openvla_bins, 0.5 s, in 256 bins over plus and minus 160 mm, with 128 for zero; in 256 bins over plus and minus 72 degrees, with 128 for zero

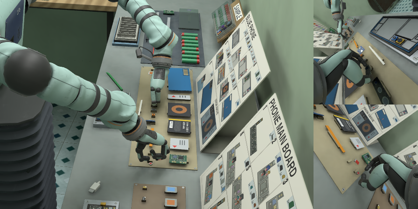R -12 149 1369, -5 85 52, 97 -7 22, 5, tips 15 27 90, 15 53 91, 5 37 62. L -6 -2 1635, -5 86 51, 5 -51 86, 5, tips 15 -26 90, 16 -50 91, 5 -36 55. Base. Camera 853, 5 -86 -52

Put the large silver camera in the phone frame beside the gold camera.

128 128 128 128 128 128 16 128 128 128 128 128 128 128 128 128 102 111 128 128 128 129 0 128 128 128 128 128 128 128 128 127 128 128 128
